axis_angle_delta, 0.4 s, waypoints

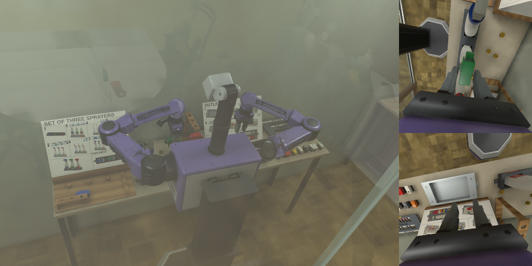R 405 -336 275, 1 0 -100, -4 100 0, 34. L 412 52 273, -1 0 -100, 100 3 -1, 38. Base. Camera -716 455 1361, 68 -33 -65, -34 -93 12

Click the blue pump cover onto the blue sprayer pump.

right position: 0.1 0.0 -0.1; rotation: 0.05 0.99 -0.10 0.1
left position: 0.1 0.1 2.3; rotation: 0.00 0.12 0.99 0.5
base: 0.0 0.0 0.0
